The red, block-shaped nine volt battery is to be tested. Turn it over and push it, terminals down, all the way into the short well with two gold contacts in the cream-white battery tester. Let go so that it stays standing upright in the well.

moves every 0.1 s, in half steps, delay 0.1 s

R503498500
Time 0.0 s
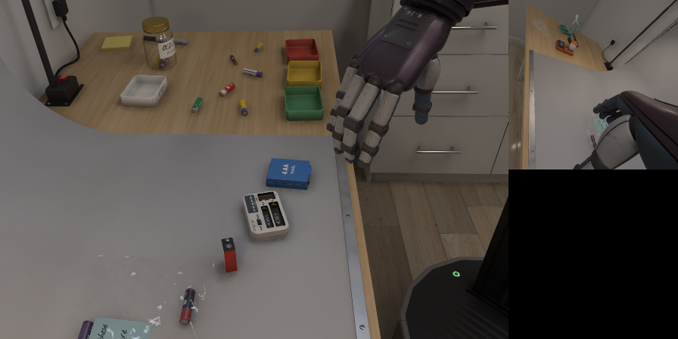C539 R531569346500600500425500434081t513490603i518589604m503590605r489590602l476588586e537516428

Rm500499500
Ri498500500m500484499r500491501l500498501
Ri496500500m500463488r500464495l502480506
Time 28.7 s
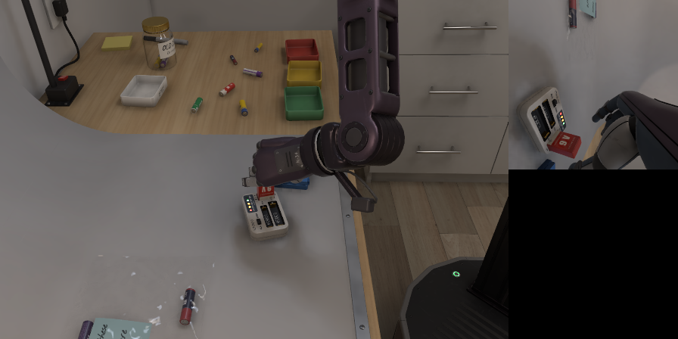C539 R501616389485571569402500479040t513503604i513575606m505536562r492534554l482532549e540534408

R506470488488500497500r500500502
R504480492490500497500r500500501
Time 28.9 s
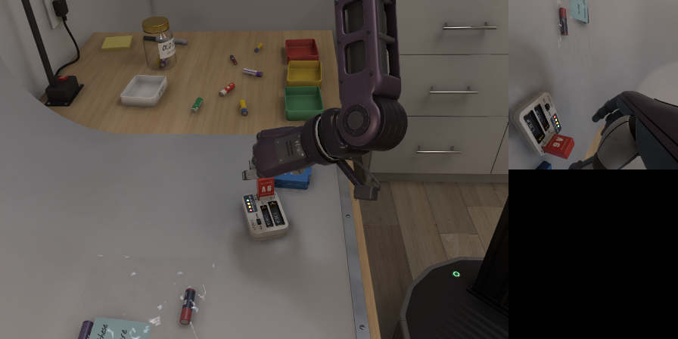C539 R502612387486575565402500479040t513503604i513575606m505536562r492534555l482532550e538530410

R503490495
hold
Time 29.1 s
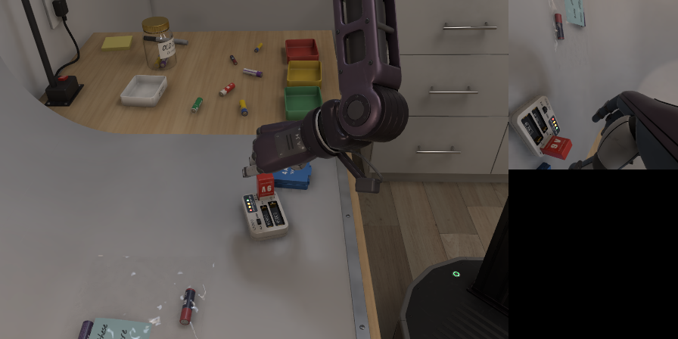C539 R502611387486577563402500479040t513503604i513575606m505536562r492534555l482532550e537528412

hold
hold
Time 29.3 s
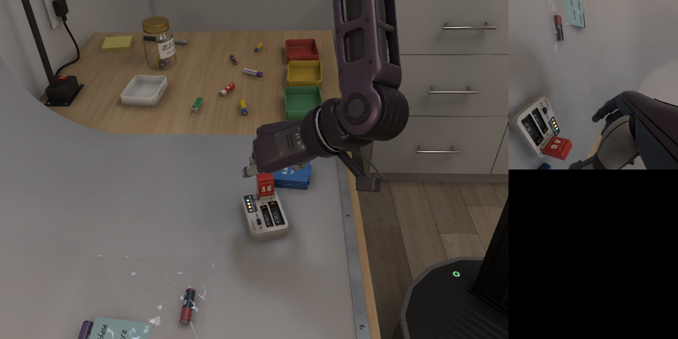C539 R502610386487577563402500479040t513503604i513575606m505536562r492534555l482532550e537528412

R503498500
hold
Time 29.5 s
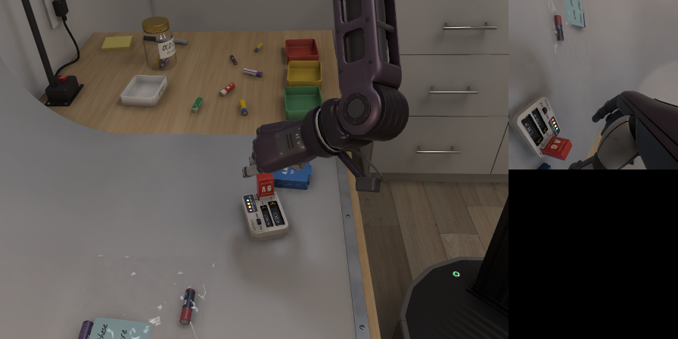C539 R502610386487577563402500479040t513503604i513575606m505536562r492534555l482532550e537528412

hold
hold
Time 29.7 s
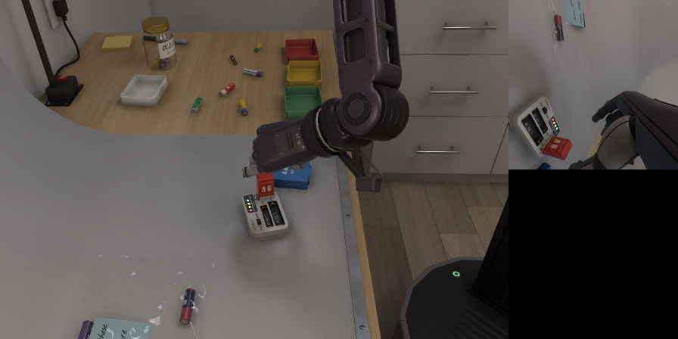C539 R502610386487577563402500479040t513503604i513575606m505536562r492534555l482532550e537528412

hold
hold
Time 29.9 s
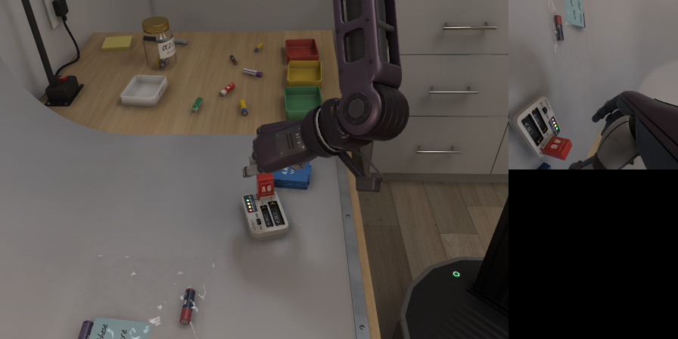C539 R502610386487577563402500479040t513503604i513575606m505536562r492534555l482532550e537528412

done
